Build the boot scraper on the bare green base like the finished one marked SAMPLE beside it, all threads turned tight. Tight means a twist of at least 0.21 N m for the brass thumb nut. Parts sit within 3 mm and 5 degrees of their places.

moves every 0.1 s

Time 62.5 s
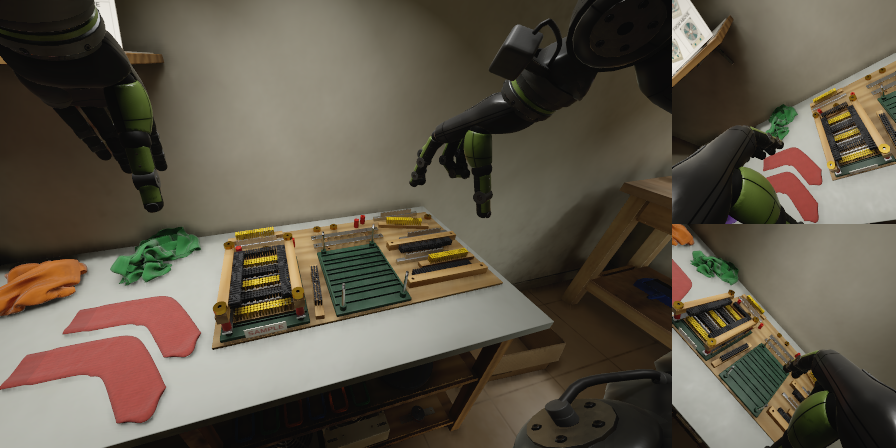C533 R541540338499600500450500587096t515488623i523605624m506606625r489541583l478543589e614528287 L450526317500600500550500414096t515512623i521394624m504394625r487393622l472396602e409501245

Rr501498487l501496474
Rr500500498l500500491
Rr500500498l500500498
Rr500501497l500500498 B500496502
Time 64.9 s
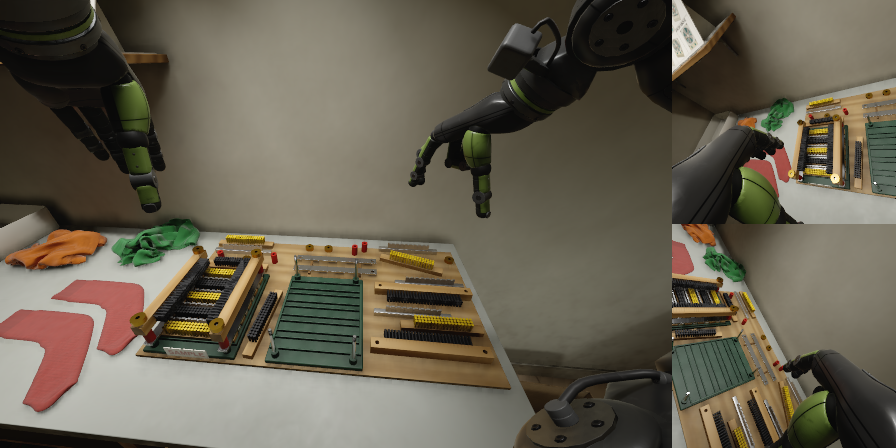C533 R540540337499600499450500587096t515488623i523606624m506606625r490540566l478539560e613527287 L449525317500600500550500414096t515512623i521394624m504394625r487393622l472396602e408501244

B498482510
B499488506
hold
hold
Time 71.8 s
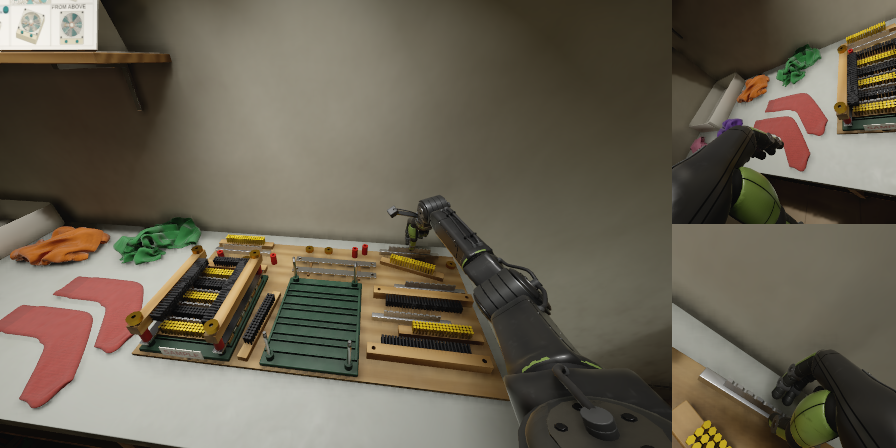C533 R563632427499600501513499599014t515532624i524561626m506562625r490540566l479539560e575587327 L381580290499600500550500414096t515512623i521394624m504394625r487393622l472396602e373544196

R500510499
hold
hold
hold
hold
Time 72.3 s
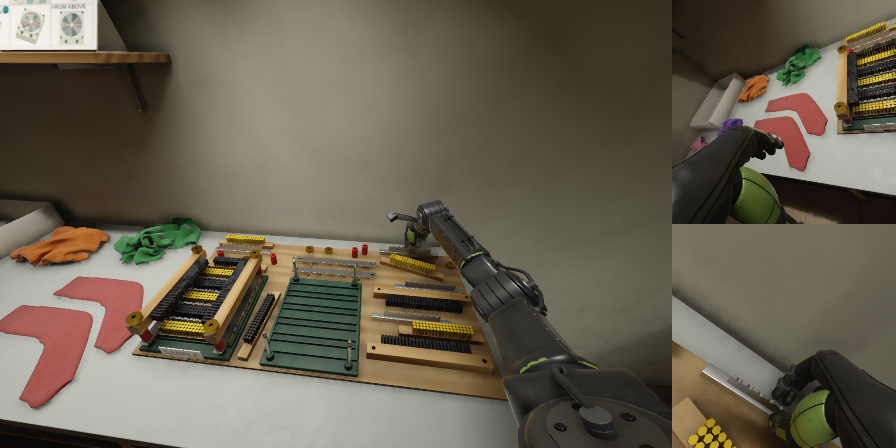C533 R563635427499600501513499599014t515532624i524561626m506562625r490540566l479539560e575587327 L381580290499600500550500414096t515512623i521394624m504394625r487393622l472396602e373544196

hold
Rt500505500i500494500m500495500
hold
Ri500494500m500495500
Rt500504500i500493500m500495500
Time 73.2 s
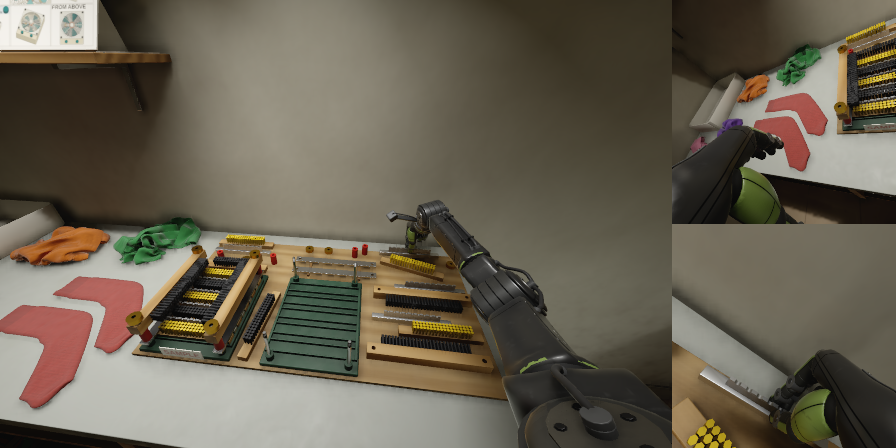C533 R563635427499600501513499599000t515536625i524551626m507553625r490540566l478539559e575587327 L381580290499600500550500414096t515512623i521394624m504394625r487393622l472396602e373544196

Rt502519492i498493497m499495496l501500497
Rr500500497
R498490497r500500497l501501498
R495474495t503517494l501500498
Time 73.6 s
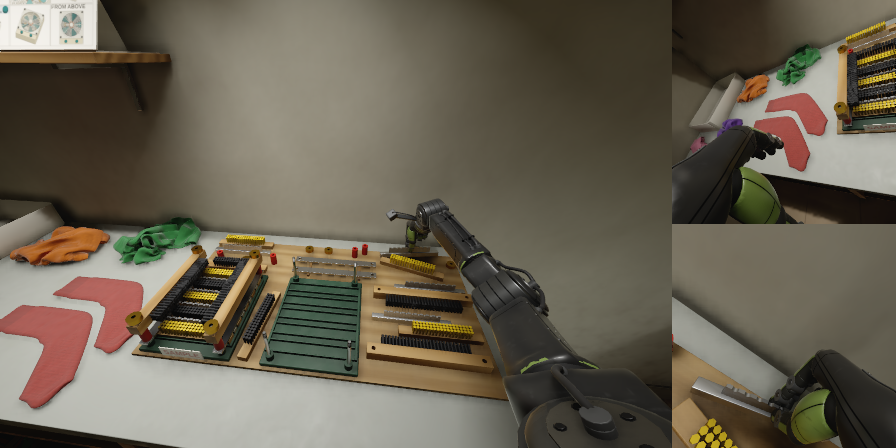C533 R563632426499600501513500599000t514538624i523550625m506553625r490540562l479540556e575587327 L381580290499600500550500414096t515512623i521394624m504394625r487393622l472396602e373544195

R486464489502499499500i499495497r500500497l500500498
R474465480r500500497l500500498
R465471474502500499500
R460475472503500499500t504518493r500501497l500501498
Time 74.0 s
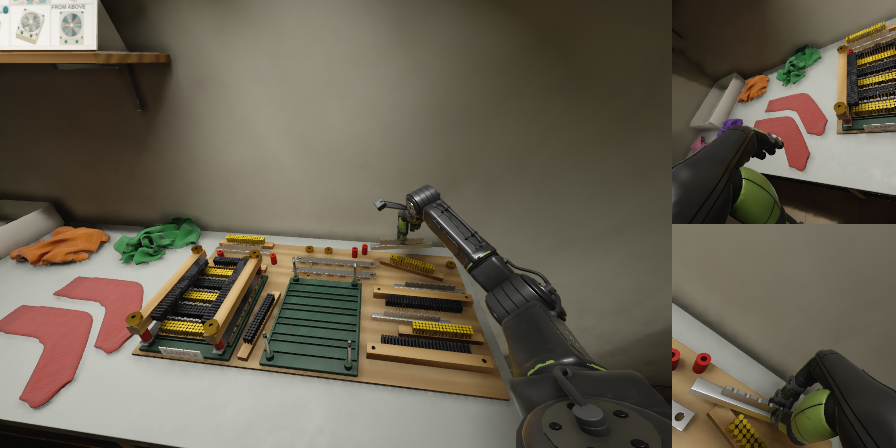C533 R550618418501600504512496599000t514537624i524549625m506553625r490540559l479540553e580587324 L381580290499600500550500414096t515512623i521394624m504394625r487393622l472396602e373544196

R458479470503500499500
R458482470502500499500e497503500
R458482470502500499500t504517494i499496498r499501499l500501499
R457481470502500499500
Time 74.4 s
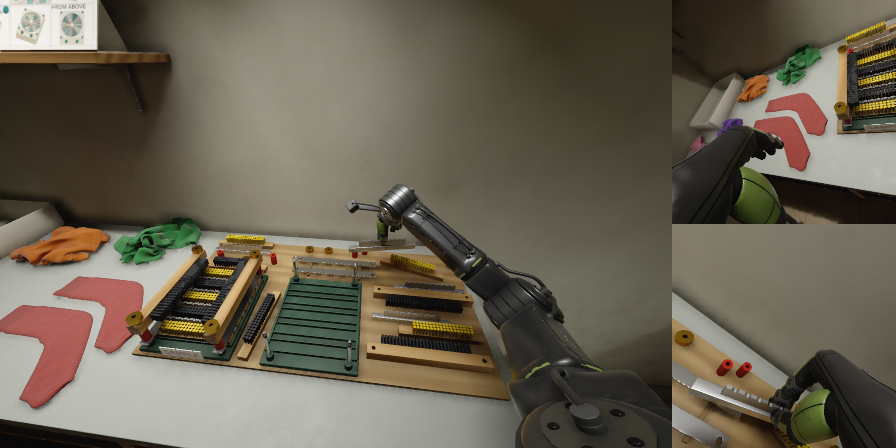C533 R532611405503600509512491599000t514537624i524550625m506553625r490541557l478541552e580589324 L381580290499600500550500414096t515512623i521394624m504394625r487393622l472396602e373544196

R458482470502500499500
R459482470502500499500r500502499l500501499
R458484470502500499500
R457488470503500499500
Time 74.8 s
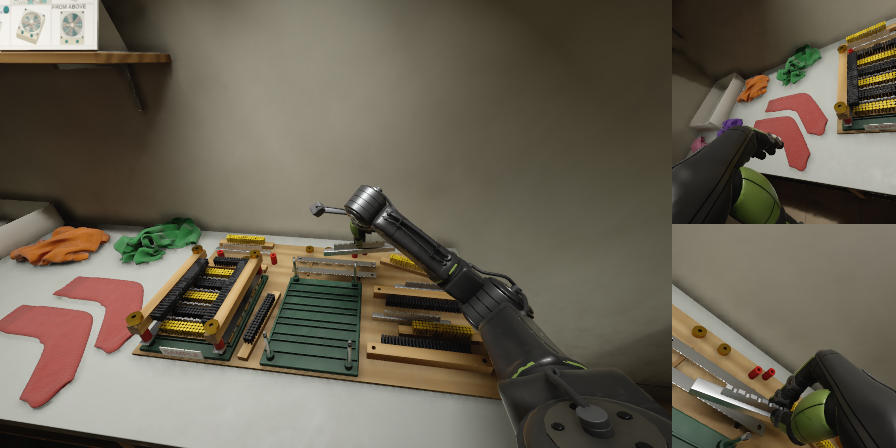C533 R513604392504599513512487598000t514537624i524550625m506553625r490543556l478542551e571591327 L381580290499600500550500414096t515512623i521394624m504394625r487393622l472396602e373544196

R457496470503500499500
R460507471502499499500e473509503
R465521474502499499500t504518493e478512498
R473535480502500499500e484517493
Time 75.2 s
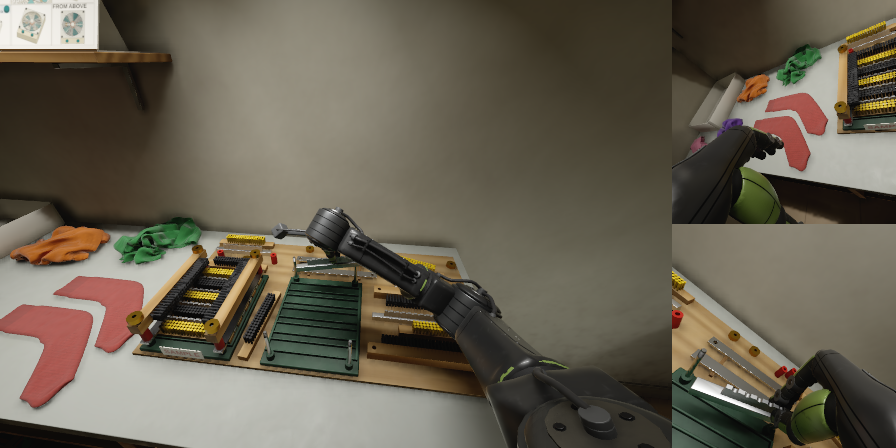C533 R497610381506598517511483598000t514537624i524550625m506553625r490543556l478542551e560596328 L381580290499600500550500414096t515512623i521394624m504394625r487393622l472396602e373544196

R479540485
R485535488
R490523492501500500500
R496509496
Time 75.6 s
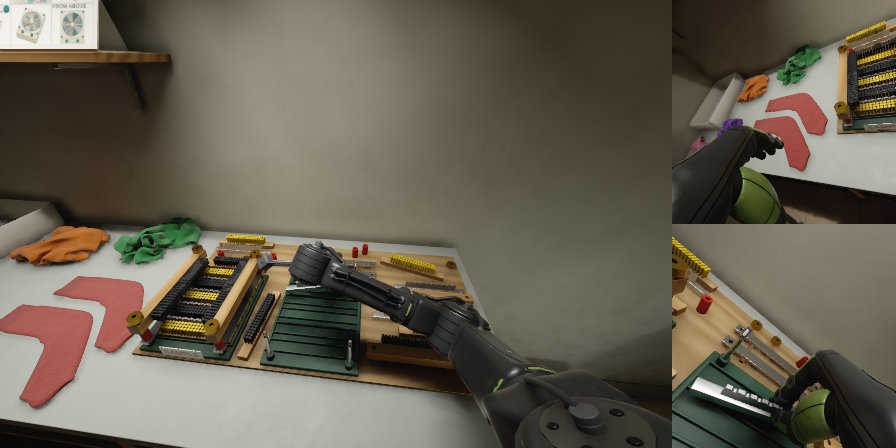C533 R490623376506598518511482598000t514538624i524550625m506553625r490543556l478542551e556603324 L381580290500600500550500414096t515512623i521394624m504394625r487393622l472396602e373544196

hold
hold
R501499500
R501500501499501498500
R500503501497502494500
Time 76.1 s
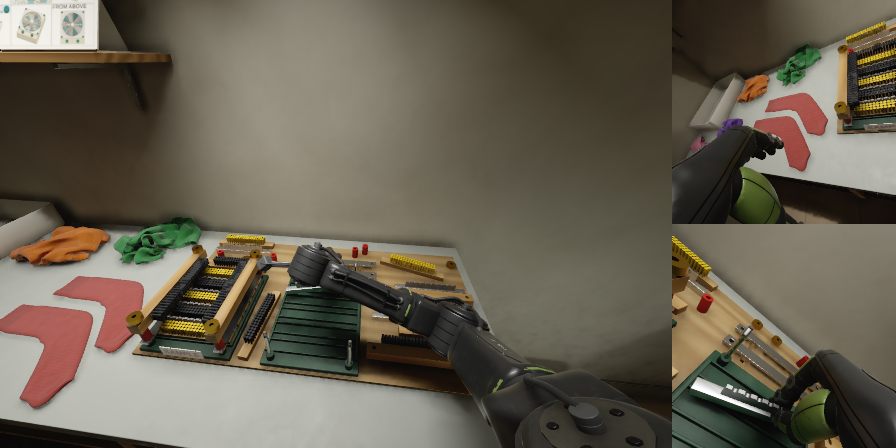C533 R490623376508598517511482598000t514538624i524550625m506553625r490543556l478542551e555603324 L381580290499600500550500414096t515512623i521394624m504394625r487393622l472396602e373544196

R499506501496503493500
R499510501497502495500
R500510501498501497500
R502507500
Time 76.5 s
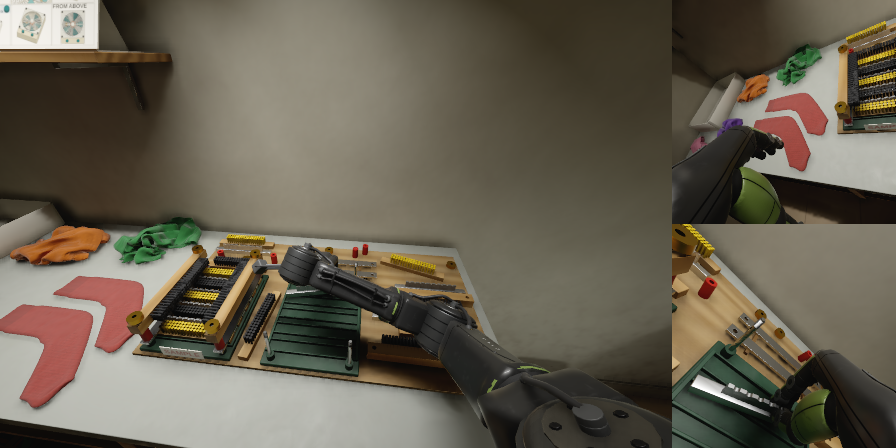C533 R490627377516598513513485598000t514538624i524550625m506554625r490543556l478542551e551603324 L381580290500600500550500414096t515512623i521394624m504394625r487393622l472396602e373544196

R500504499
R497502497t505518493
R497502497500500501500
R500502499498500504500
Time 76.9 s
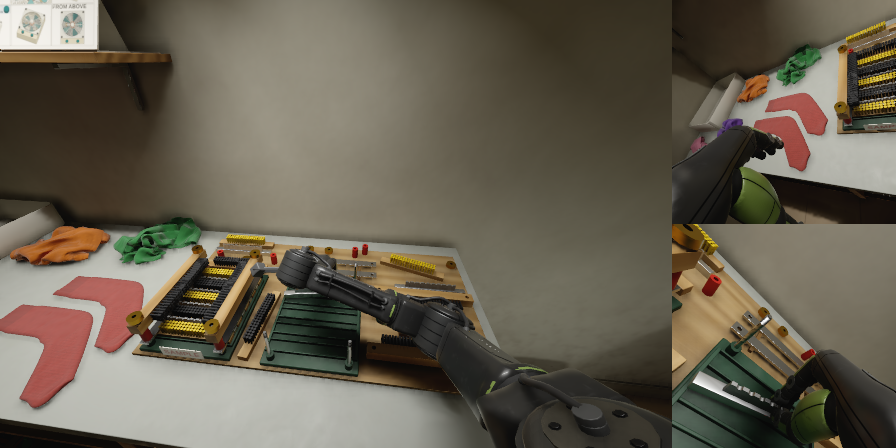C533 R489629376516598512513486598000t515538624i524550625m506554625r490543556l478542551e550604324 L381580290500600500550500414096t515512623i521394624m504394625r487393622l472396602e373544196

R503503502494500505500
R504505504490500504500
R504506505489500502500
R504507504491500500500
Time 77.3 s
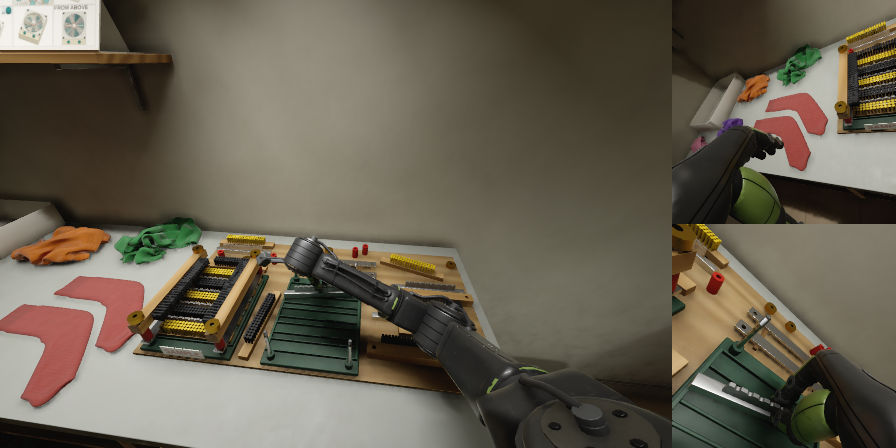C533 R489630378509600500514498599000t515538624i524549625m506553624r490543556l478542551e550603325 L381580290500600500550500414096t515512623i521394624m504394625r487393622l472396602e373544197

R504507503495500500500
hold
R504507500499500499500
hold
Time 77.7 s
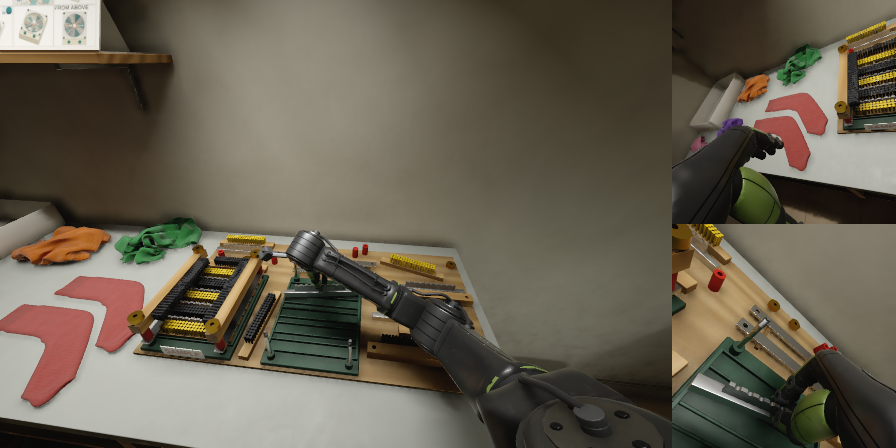C533 R489630379509600496513502599000t515538624i524549625m506553624r490543556l478542551e549602325 L381580291500600500550500414096t515512623i521394624m504394625r487393622l472396602e373544197

hold
Rt503509497i499499499m500497499
Rt500499500i500501500m500499500
Rt500498500i500502501m500502500
